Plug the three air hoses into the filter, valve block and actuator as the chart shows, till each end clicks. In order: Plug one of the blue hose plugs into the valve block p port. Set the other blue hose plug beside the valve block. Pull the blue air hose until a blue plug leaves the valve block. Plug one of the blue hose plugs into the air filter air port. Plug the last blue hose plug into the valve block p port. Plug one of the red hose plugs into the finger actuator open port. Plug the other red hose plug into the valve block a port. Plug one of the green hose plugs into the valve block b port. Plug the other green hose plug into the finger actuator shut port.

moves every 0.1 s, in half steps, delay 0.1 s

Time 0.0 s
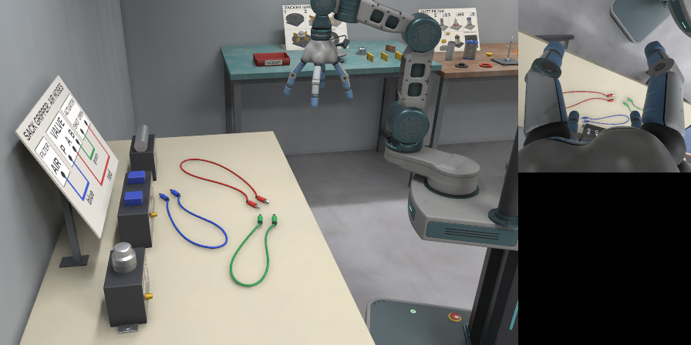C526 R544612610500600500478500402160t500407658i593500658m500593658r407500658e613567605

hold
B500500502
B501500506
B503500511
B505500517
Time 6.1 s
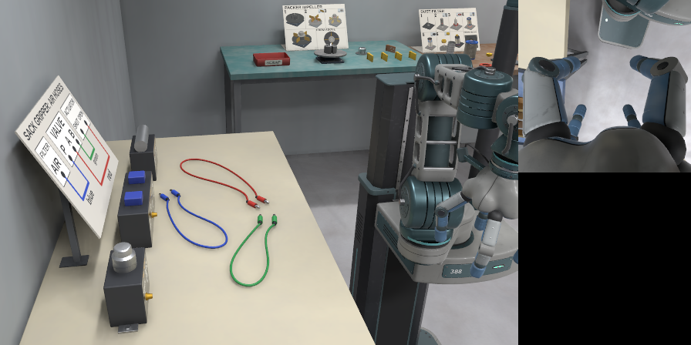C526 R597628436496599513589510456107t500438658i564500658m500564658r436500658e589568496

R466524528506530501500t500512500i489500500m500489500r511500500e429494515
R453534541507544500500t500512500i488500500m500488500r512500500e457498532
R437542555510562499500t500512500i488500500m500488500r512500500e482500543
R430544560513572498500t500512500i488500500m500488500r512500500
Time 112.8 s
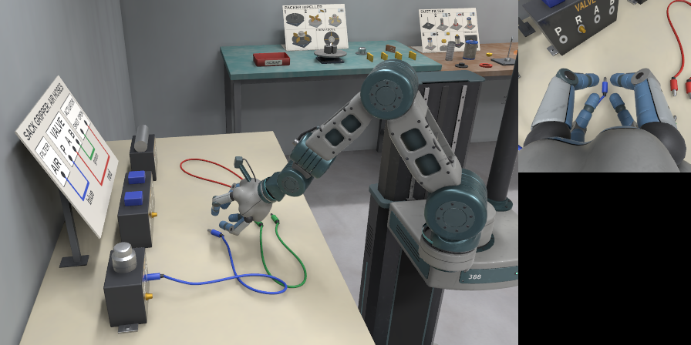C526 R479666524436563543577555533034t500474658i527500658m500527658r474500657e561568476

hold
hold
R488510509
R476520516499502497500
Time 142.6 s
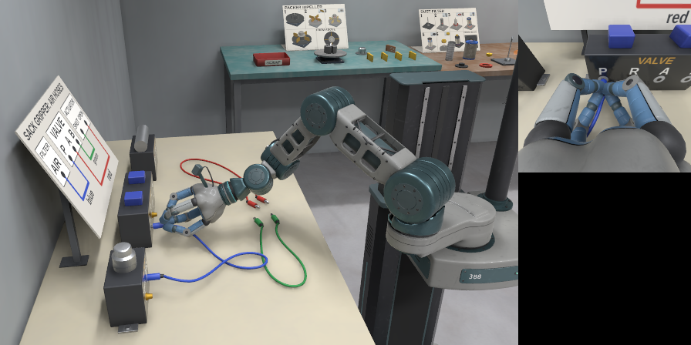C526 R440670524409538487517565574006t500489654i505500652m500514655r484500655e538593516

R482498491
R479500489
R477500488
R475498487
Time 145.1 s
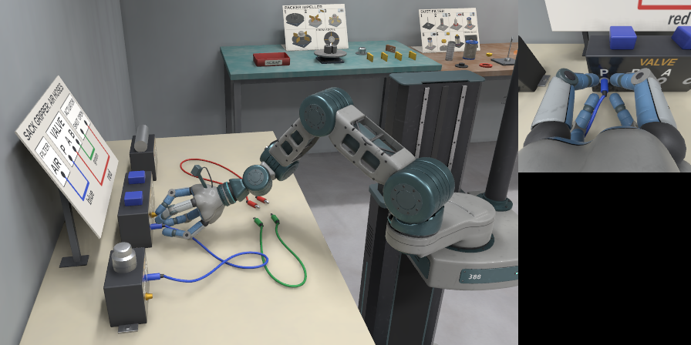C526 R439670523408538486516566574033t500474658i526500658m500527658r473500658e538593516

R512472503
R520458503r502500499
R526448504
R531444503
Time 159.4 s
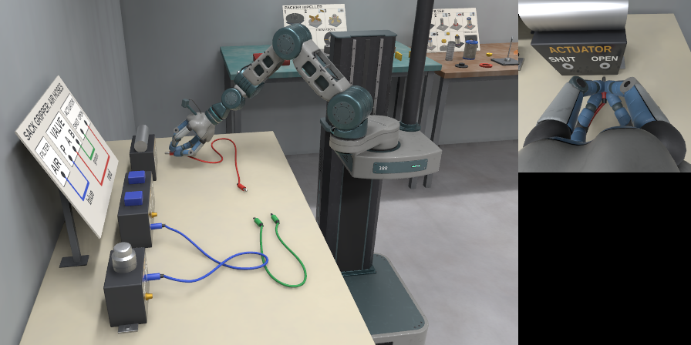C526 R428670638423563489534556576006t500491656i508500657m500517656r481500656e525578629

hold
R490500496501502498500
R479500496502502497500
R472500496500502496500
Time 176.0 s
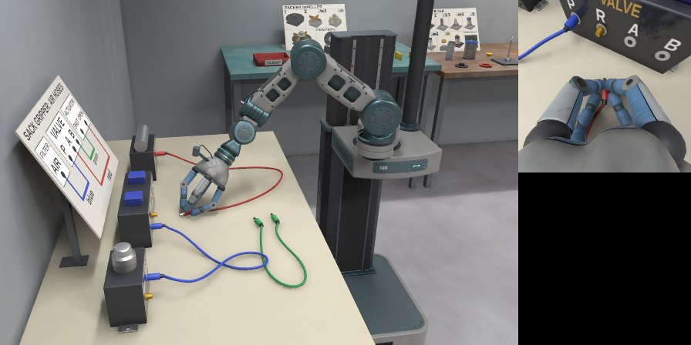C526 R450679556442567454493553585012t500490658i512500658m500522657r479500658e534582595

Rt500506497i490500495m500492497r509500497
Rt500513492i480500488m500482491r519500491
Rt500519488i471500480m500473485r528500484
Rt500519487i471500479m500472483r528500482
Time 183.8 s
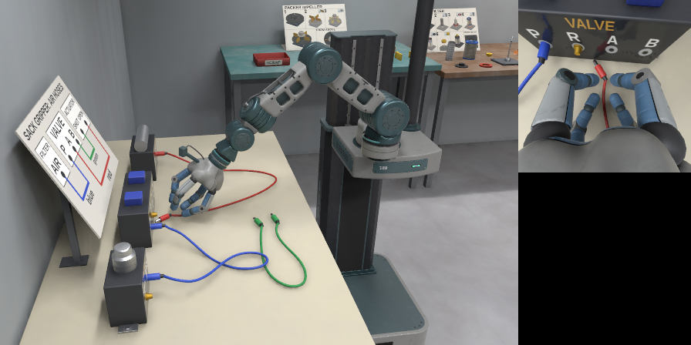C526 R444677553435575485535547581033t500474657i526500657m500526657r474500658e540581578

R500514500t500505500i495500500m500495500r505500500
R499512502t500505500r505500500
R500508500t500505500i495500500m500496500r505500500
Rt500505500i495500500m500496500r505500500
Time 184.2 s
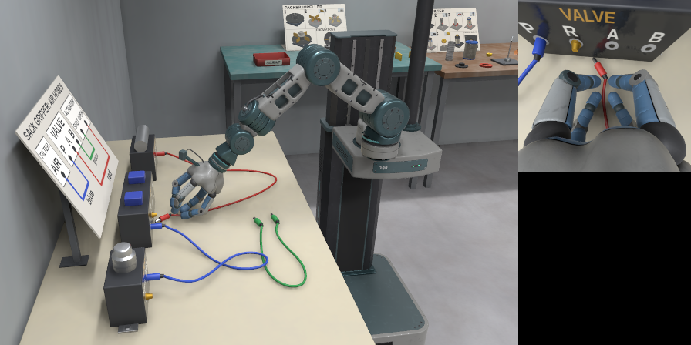C526 R444679553435574484535547581022t500479658i522500657m500521657r480500657e539583578

Rt500505500i495500500m500497501r504500500
Rt500505500i495500500m500497501r504500500
Rt500505500i495500500m500497501r504500500
Rt500505500i495500500m500496500r504500500
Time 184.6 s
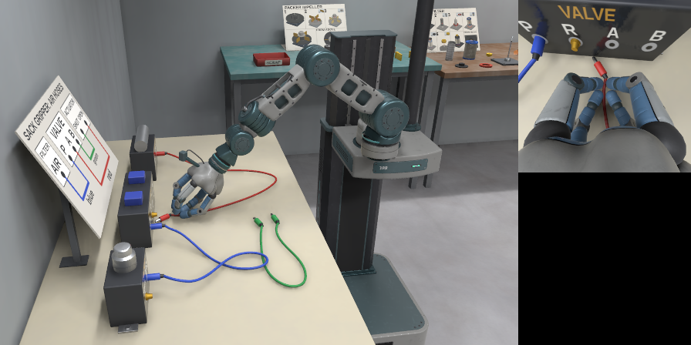C526 R444679553435575484535547581013t500484658i517500657m500517657r484500657e539583578

Rt500505500i495500500m500495500r505500500
Rt500505500i495500500m500495500r505500500
R506500501t500506500i495500500m500495500r505500500
R516500505t500506500i494500500m500495500r506500500
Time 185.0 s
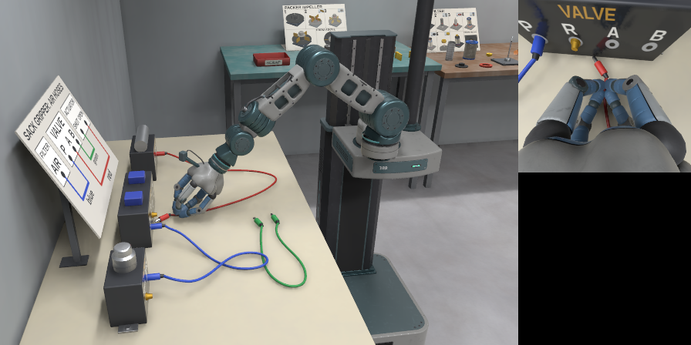C526 R445679553435575484535547581004t500489659i512500658m500513658r488500658e539583578

R529500511t500508499i493500499m500493499r507500499
R538500514t500509498i492500499m500492499r508500499
R547500515i490500498m500491498r510500498
R548500518m500490497
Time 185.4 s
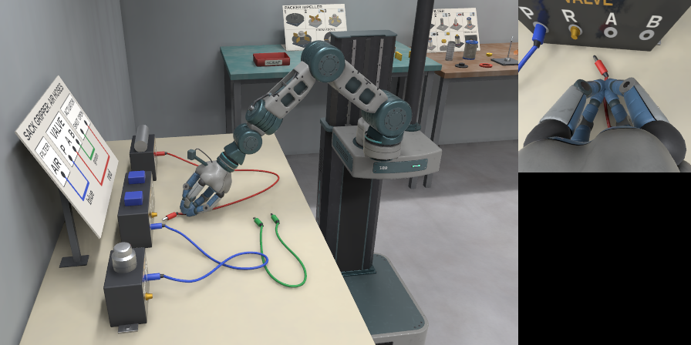C526 R452679556435574484534548581002t500491661i511500661m500512661r489500661e544579579

R540502515t500512494i486500493m500487493r513500493
R527502510t500517490i478500487m500479488r522500487
R514500504t500512492i484500489m500484490r516500489
R506494501t500498496i499500495m500499495r501500495
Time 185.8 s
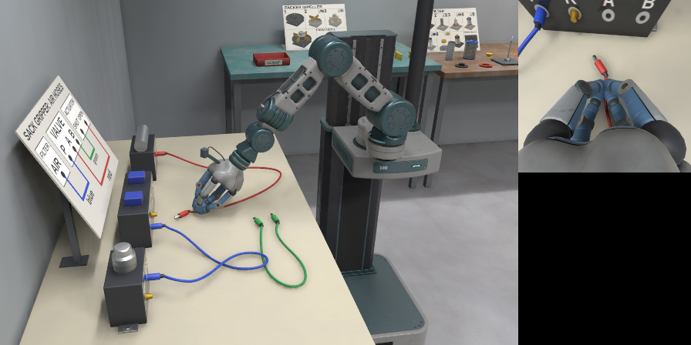C526 R458679558435574484535548581001t500491660i510500661m500511660r489500661e548577580

R502482501t500485499i513500497m500512497r488500497
R500470500t500486498i516500498m500516498r485500498
R499466502499496502500t500486499r486500499
R499470502501490503500m500508500r492500500
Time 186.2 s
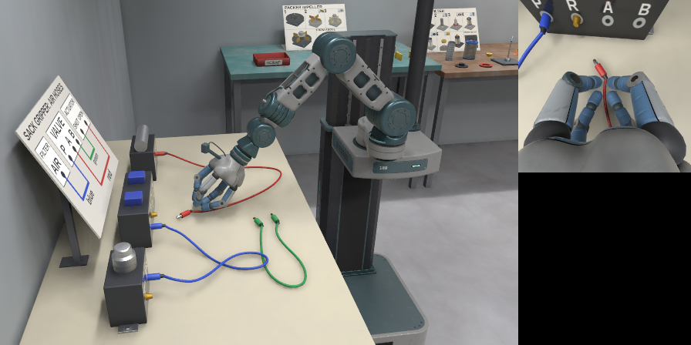C526 R459674558435574483533548581028t500477658i524500658m500524657r477500658e550574581

R496476502500482504500i503500500
R495480504499476506500t500499500
R494484506496474507500
R494486506496472507500
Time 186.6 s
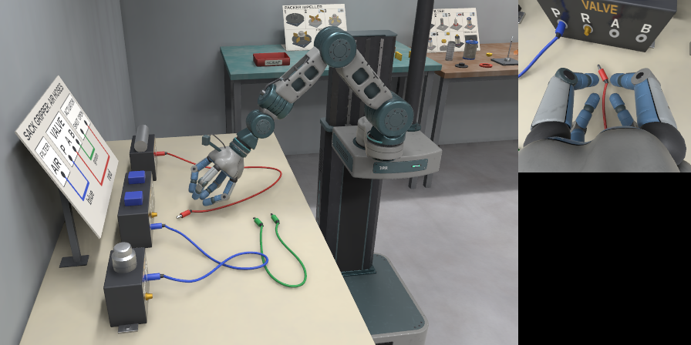C526 R458669559436571472519549585034t500473657i527500658m500527657r474500658e550572587

R494490506496472507500
R493492507495472508500e479510537
R493492507493470507500
R490492508494470506500
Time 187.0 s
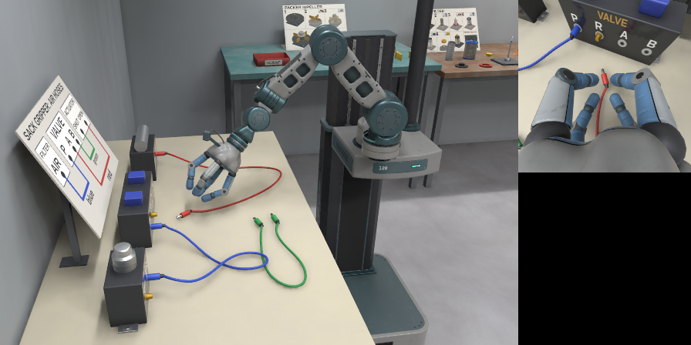C526 R457667559439567457498553585034t500473657i527500658m500527657r474500658e546573594

R486494510495476504500
R486498508495484504500
R492498505496490502500
R496500502
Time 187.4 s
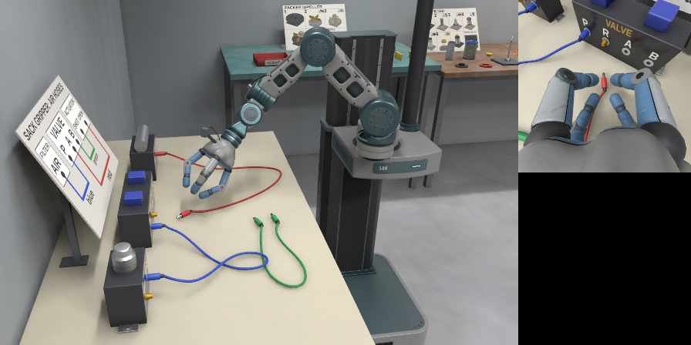C526 R454666561444564448485555582034t500473657i527500658m500527657r474500658e540575600

hold
R500500500
hold
R493504493
R483512482502498501500
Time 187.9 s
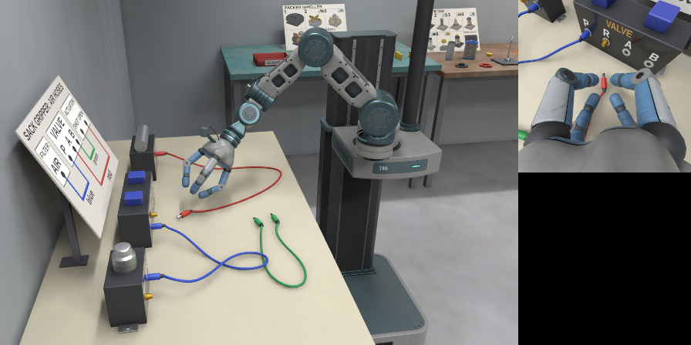C526 R454666561444564447485555582034t500473657i527500658m500527657r474500658e539576600

R474528474503496499500
R469540471504494498500
R474540477503494499500
R487534487
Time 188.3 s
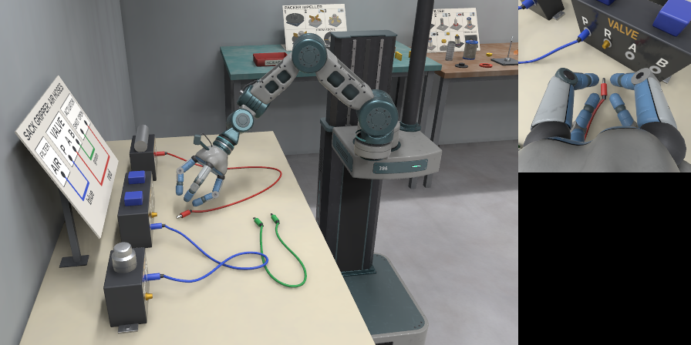C526 R448673555447565447483553583034t500473657i527500658m500527657r474500658e532582598

R496524495
R499516497500500500500t500502500i497500500m500498500r503500500
R500512500t500505500i495500500m500495500r505500500
R500510500i495500500r505500500
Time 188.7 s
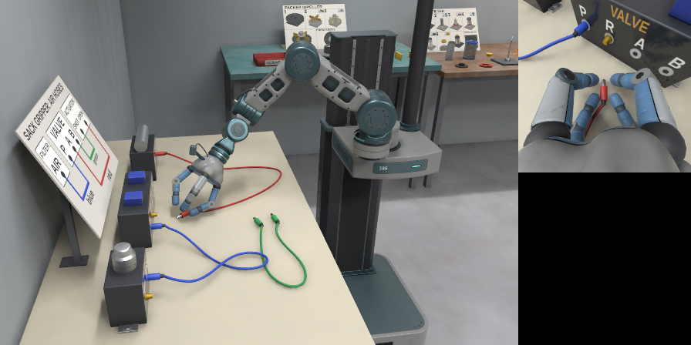C526 R447678554447565446482553583033t500474657i526500658m500526657r475500658e529585597

Rt500505500i495500500m500495500r505500500
R500502500t500505500i495500500m500495500r505500500
Rt500505500i495500500m500501500r499500500
Rt500505500i494500500r499500500
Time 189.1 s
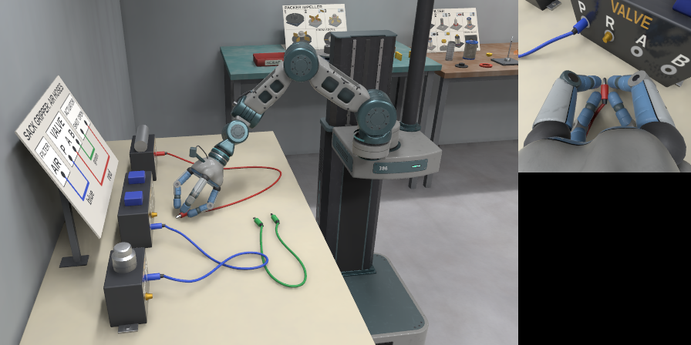C526 R447679554447565446482553583021t500481657i519500658m500521658r479500658e529585597

Rt500505500i494500499
Rt500505500i494500500
Rt500505500i495500500
Rt500505500i495500500
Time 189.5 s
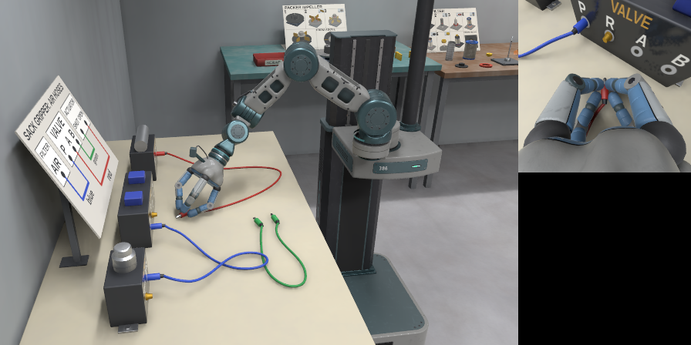C526 R447679554447565446482553583016t500487657i513500657m500522657r479500658e529585597

Rt500505500i495500500
Rt500506500i494500500
Rt500504497i493500496m500495498r506500497
Rt500510493i484500489m500485493r516500492
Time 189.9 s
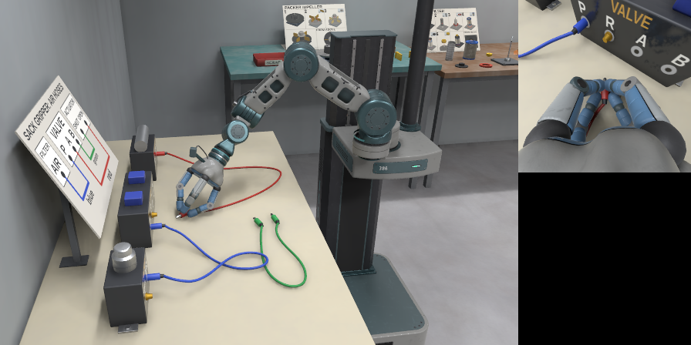C526 R447679554447565446482553583014t500490659i511500659m500522657r479500658e529585597

Rt500516488i474500481m500476487r526500486
Rt500519487i471500479m500472484r528500483
Ri472500480m500473484
hold
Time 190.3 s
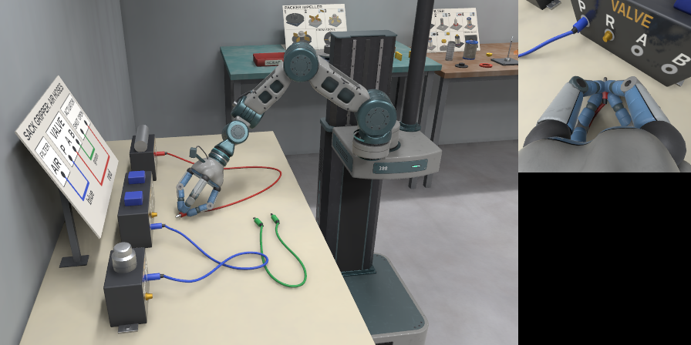C526 R447679554447565446482553583009t500492656i509500657m500520656r483500656e529585597

Rt500517489
hold
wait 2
R500492500
R500482500
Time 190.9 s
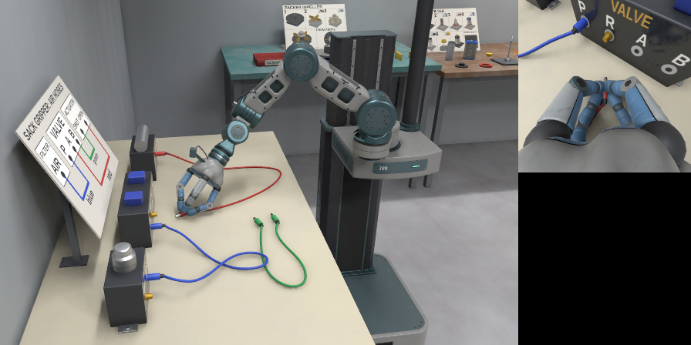C526 R447679554447565446482553583009t500492656i509500657m500520656r483500656e529585597

R500472500
R500466500
R497468501500506500500
R497478501497514501500
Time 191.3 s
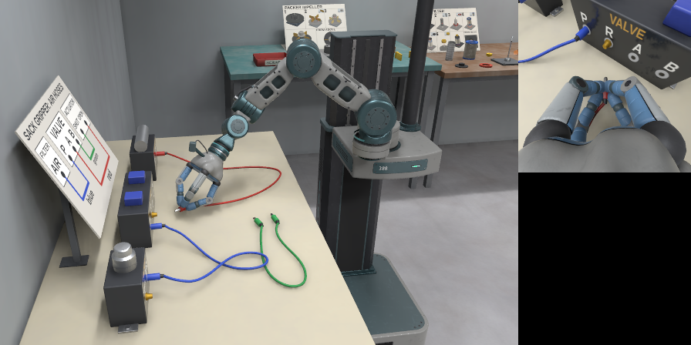C526 R447672554446565447482553583009t500492656i509500657m500520656r483500656e532581597

R498486499496522502500
R498492499498528503500
R498494499498530503500
R500496500498530503500
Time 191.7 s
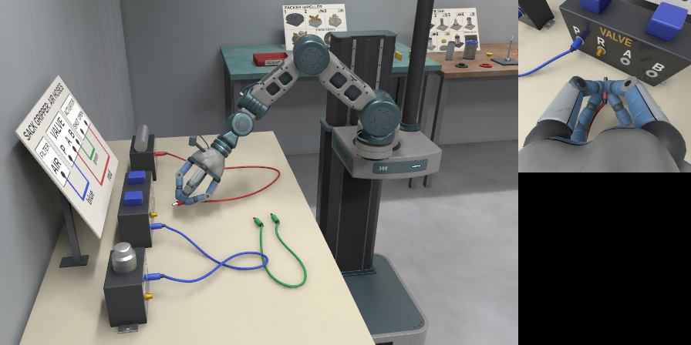C526 R446670555437563455496555584009t500492656i509500657m500520656r484500656e538579592

R498498499498530503500
R498498496498530503500
R495500497500532504500
R492500497501532503500
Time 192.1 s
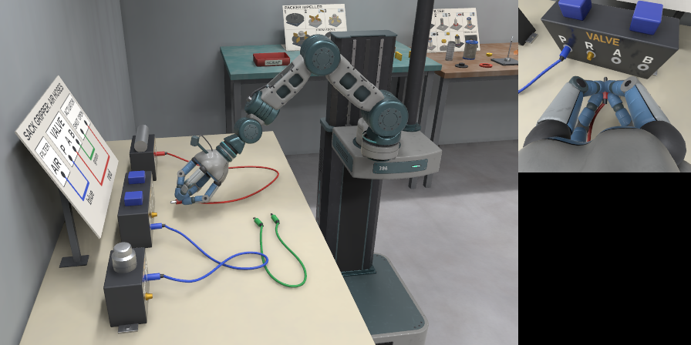C526 R445669555427561469512557582009t500492656i509500657m500520656r484500655e543578585

R489500495500530504500r525500485
R483500494500530504500
R477502495501522503500
R477502495501514503500
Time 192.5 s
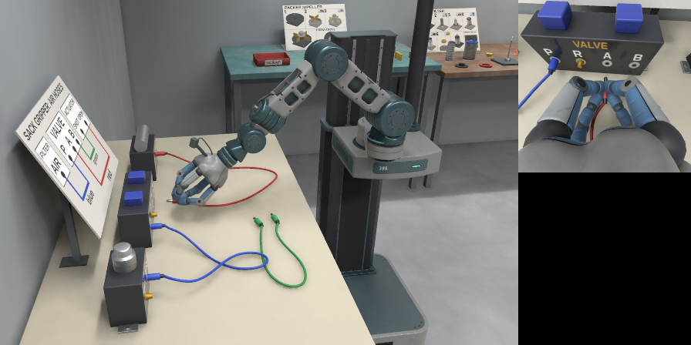C526 R442669554421559484528558577009t500492656i509500657m500520656r484500655e544581577

R486502500
hold
R501500498
hold
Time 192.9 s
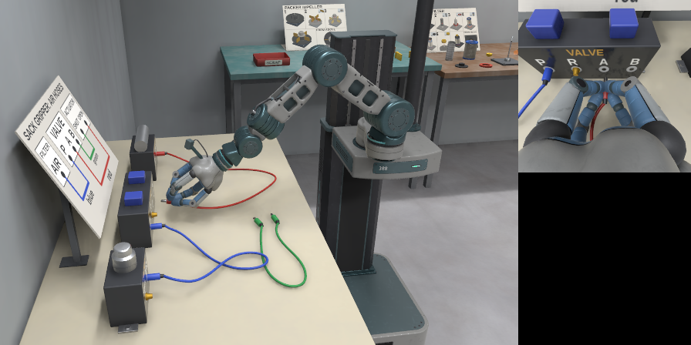C526 R440669554419558488530558576009t500492656i509500657m500520656r484500655e543582576

hold
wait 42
R497500501
R489498498501498494500
R482498496502496489500
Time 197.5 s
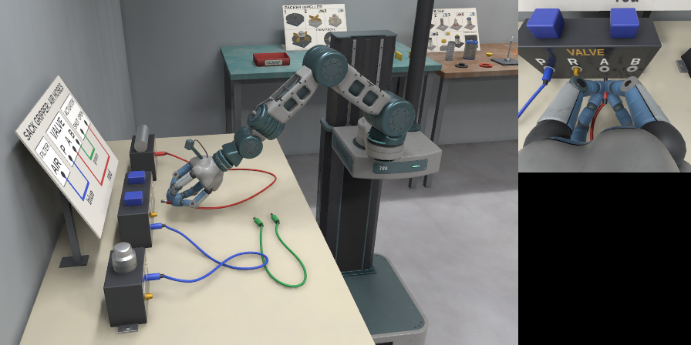C526 R440669554419558488530558576009t500492656i509500657m500520656r484500655e543583576

R476498497501494487500
R479500496502494489500
R487498499501496494500
hold
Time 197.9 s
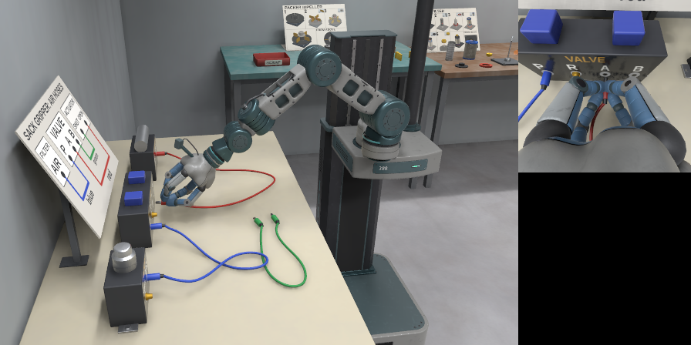C526 R435670553425565486532554578009t500492656i509500657m500520656r484500655e539583577

R500498500
R500500500
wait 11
R498502499
R496502500
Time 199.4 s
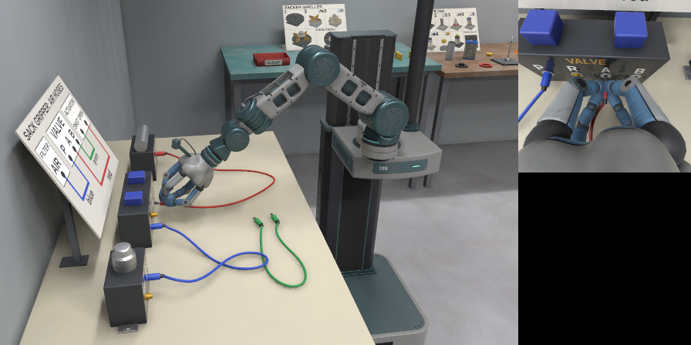C526 R435669553426565486532554578009t500492656i509500657m500520656r484500655e538583577

R494502499
R489500498
R488498497
R487498499
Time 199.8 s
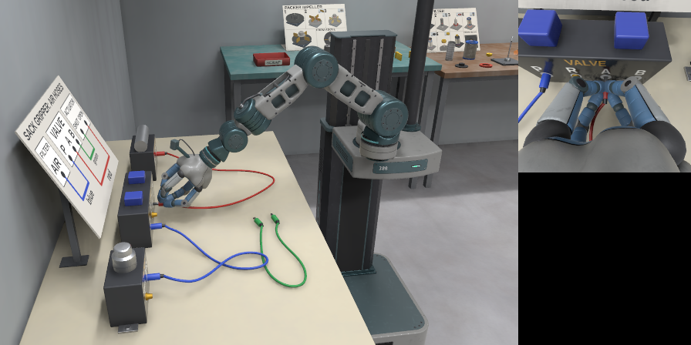C526 R433670553426565486532554578009t500492656i509500657m500520656r484500655e537584577

R487498499
R485498498
R485498498
R487498499
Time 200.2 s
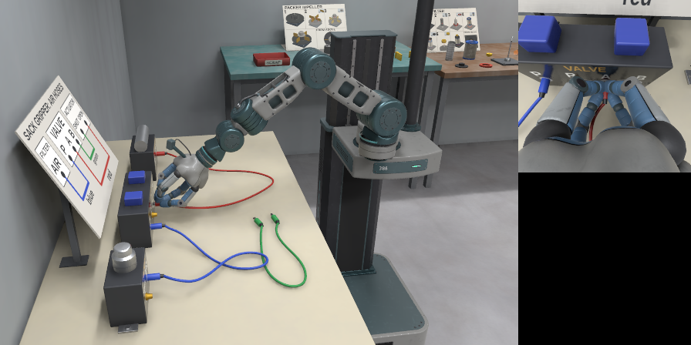C526 R431670552426566486532553578009t500492656i509500657m500520656r484500655e536585577

hold
hold
hold
R493498500t500515490i475500482m500475485r522500486
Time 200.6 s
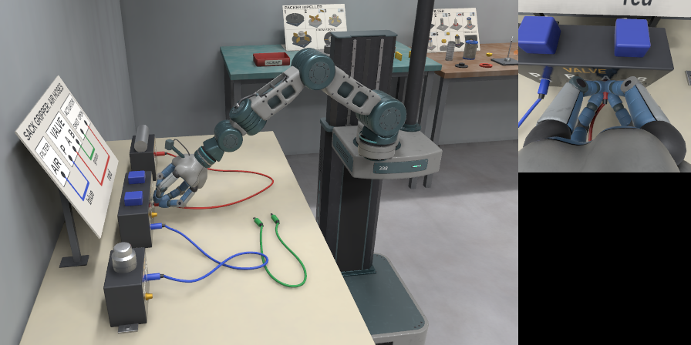C526 R431670552426566486532553578009t500492656i509500657m500520656r484500655e535585577

R494498501t500504495i489500491m500485492r512500493
R497500501t500490500i508500499m500499499r498500500
R502500501500502504500t500485502i515500501m500504501r492500502
R511504502497504517500i514500502m500504501r491500502
R521508504493504534500t500501502i501500502m500502501r500500502
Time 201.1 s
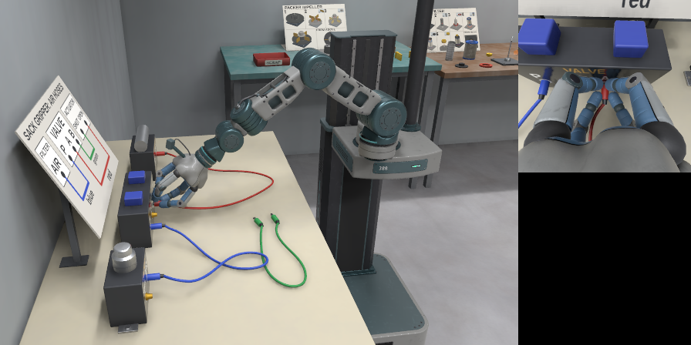C526 R431670553423562486530556577025t500479657i520500657m500523657r478500657e537585577

R525508506492506542500t500504501i497500501r498500501
R525508506493506541500t500506500i495500500
R516506505498504527500t500505497i494500497m500492497r507500497
R505504503500502512500t500511494i483500491m500480492r519500492
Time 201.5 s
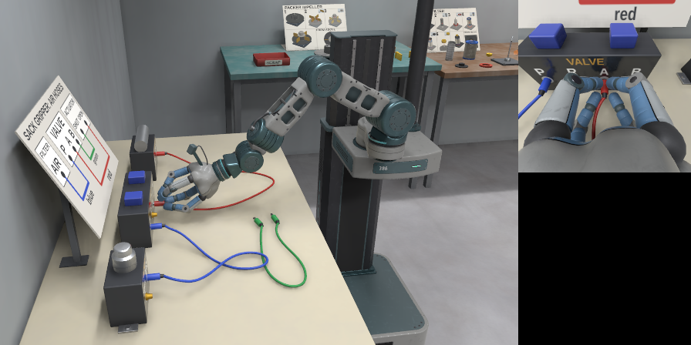C526 R435670553410540486518565574022t500484658i517500658m500524658r478500657e540589574

R499502502t500500501i499500500m500496500r504500500
R497500501t500496502i504500502m500503501r498500501
R491498499t500503499i494500497m500491496r509500496
R486500500t500514492i480500488m500478488r522500487
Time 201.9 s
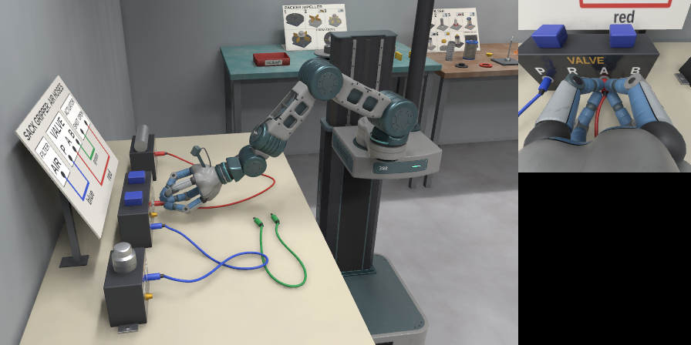C526 R435670553408538487516565574015t500486657i513500656m500520656r482500657e540591573

R482500498t500518489i474500483m500472483r528500483
R478496498t500514491
R473496498499500502500i479500486m500475485
R475496499
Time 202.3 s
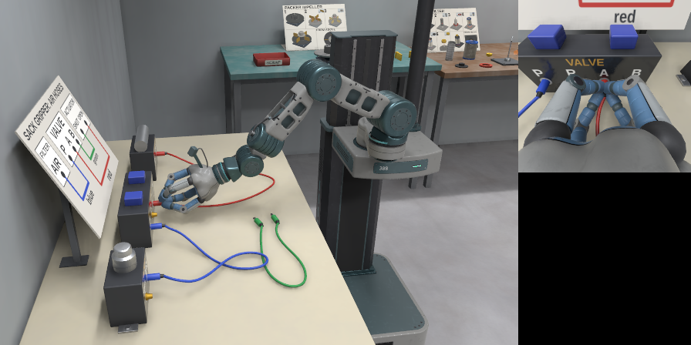C526 R433671553409539487517565574007t500490654i508500653m500516655r485500655e539592573

R477494500
R478496501t500513492i480500487m500476486r524500486
R487496502t500506496i489500492m500484491r516500491
R496496502t500494501i505500500m500498499r501500499
R500496504t500485503i517500504m500509503r490500503
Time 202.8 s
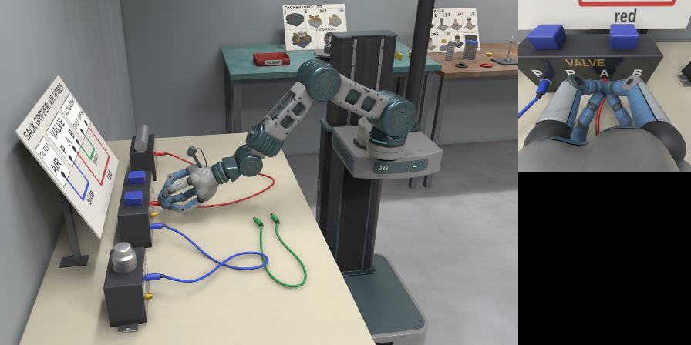C526 R433671553409539487517565574008t500489654i508500653m500516655r485500655e539591573

R502496504t500485503i518500504m500510503r489500503
Rm500510502r489500502
R503502499m500505501r492500502
Rm500501500r494500501
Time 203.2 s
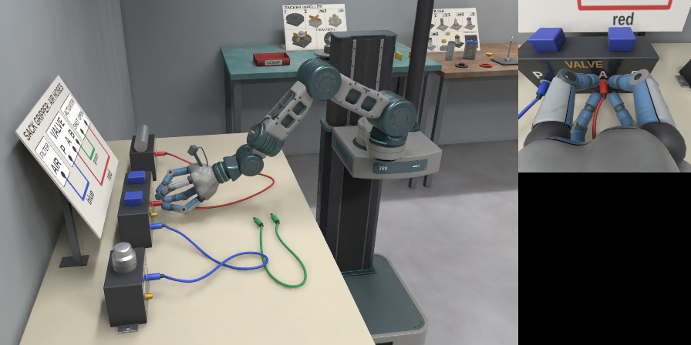C526 R433670554408538487517565574033t500474657i525500657m500527658r474500657e539591574

hold
Rr501500500
Rr503500499
Rr504500499
R501500498
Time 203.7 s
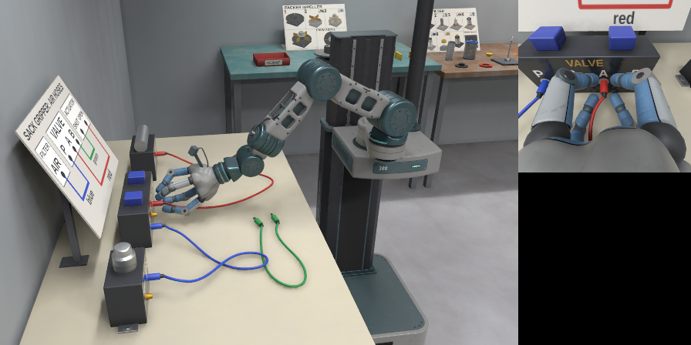C526 R434670553408538487516565574034t500473658i527500657m500527658r472500658e539591573

hold
hold
hold
hold
R504490500
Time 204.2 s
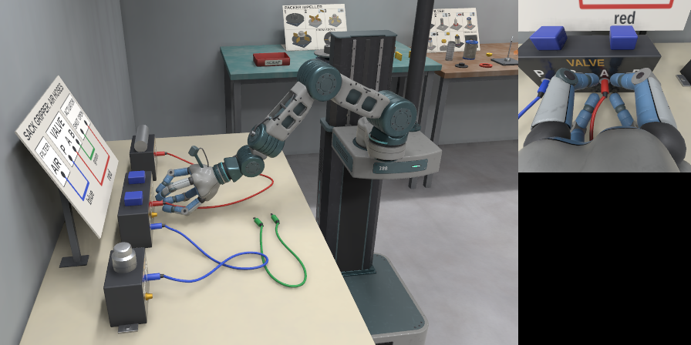C526 R434670553408538487516565574034t500473658i527500657m500527658r473500657e540591573

R509478501
R515464502
R521454504
R528444504
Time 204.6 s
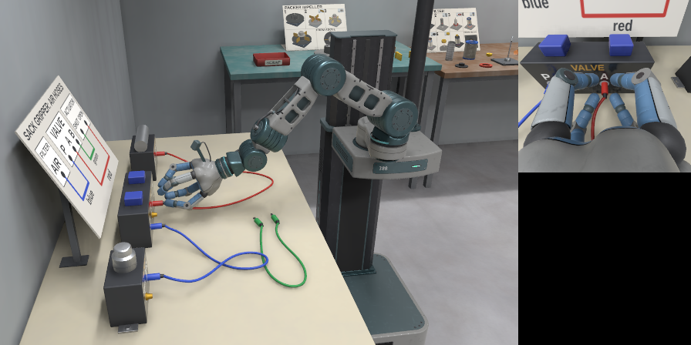C526 R437663553408538487516565574034t500473658i527500657m500527658r473500657e544586574

R532446506
R522466502
hold
hold
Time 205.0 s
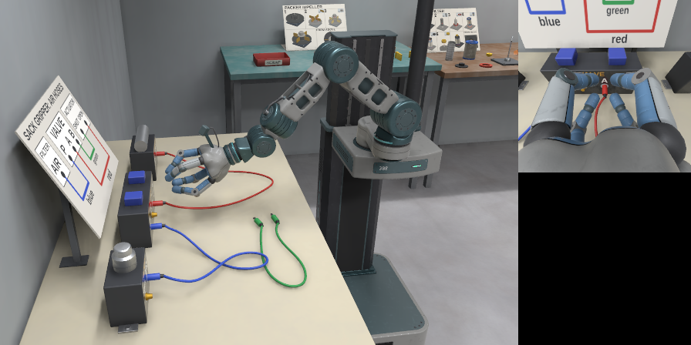C526 R442656554408538487516566574034t500473658i527500657m500527658r473500657e550580576

hold
hold
hold
hold
R499498502
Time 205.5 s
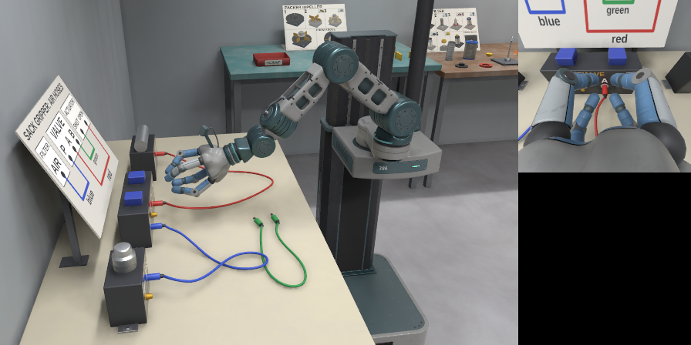C526 R441656554408538487516565574034t500473658i527500657m500527658r473500657e550580575

hold
hold
hold
B501500500
B508500500
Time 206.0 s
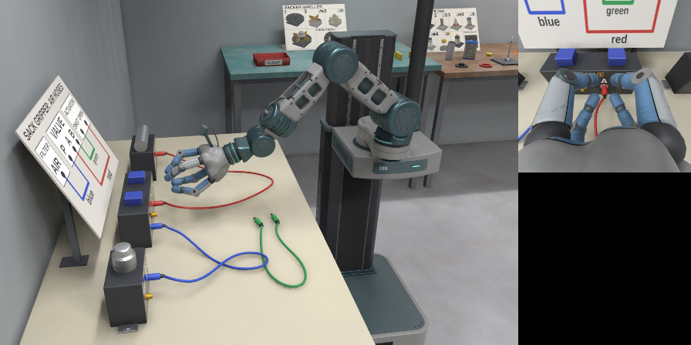C526 R441656554408538487516565574034t500473658i527500657m500527658r473500657e550580575

B522500499
B537500499
R501502494 B548500500
B553500500
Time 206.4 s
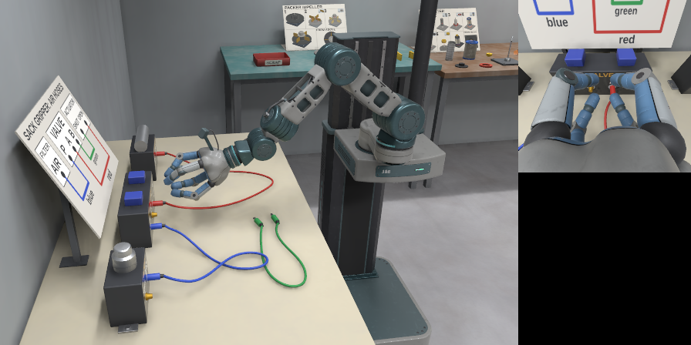C526 R442656543408538487517565574034t500473658i527500657m500527658r473500657e552580561

B552500500
B546500500
B535500500
B521500500
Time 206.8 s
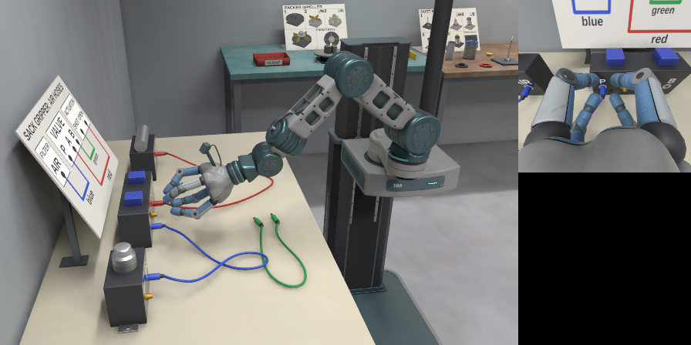C526 R446656521408538487517565574034t500473658i527500657m500527658r473500657e555580541

hold
hold
hold
hold
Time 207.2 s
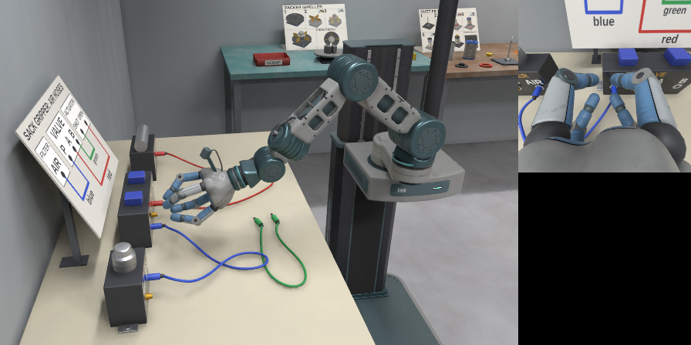C526 R446656519408538487517565574034t500473658i527500657m500527658r473500657e555580539

hold
hold
R526490504501506498500
R553484509500514496500
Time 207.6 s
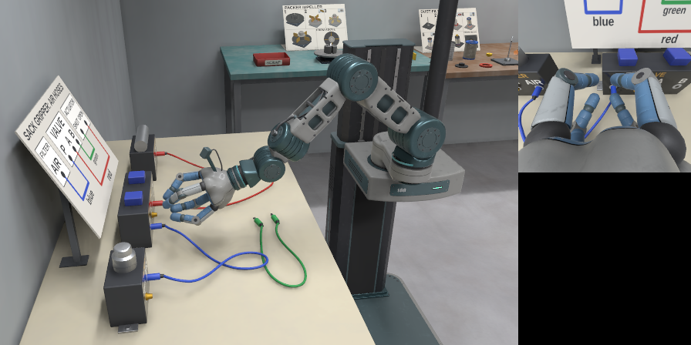C526 R446656519408538488517565574034t500473658i527500657m500527658r473500657e557579539

R580484512499530490500
R592490519500546486500
R594496519500560486500
R592500519498566485500e560534441
